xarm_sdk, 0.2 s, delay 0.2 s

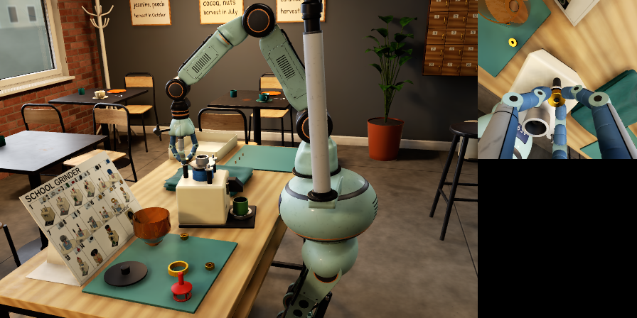R 431 92 233, -1 0 -100, 31 -95 0, 20, tips 0 -19 146, 15 6 145, -12 14 145. Base. Camera -233 1433 738, 31 -89 -33, -95 -31 -3
arm.set_servo_cartesian([431.1, 91.7, 233.3, -179.9, 0.5, 18.1])
arm.set_gripper_position(119)
arm.move_thumb(0.0, -18.5, 146.0)
arm.move_index(15.4, 6.0, 144.8)
arm.move_middle(-12.4, 13.9, 145.3)
base.move(0.0, 0.0, 0.0)

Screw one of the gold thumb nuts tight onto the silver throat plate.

arm.set_servo_cartesian([429.8, 91.9, 234.1, -180.1, 0.6, 17.3])
arm.set_gripper_position(125)
arm.move_thumb(0.0, -20.7, 146.1)
arm.move_index(17.2, 7.8, 144.9)
arm.move_middle(-14.4, 15.1, 145.4)
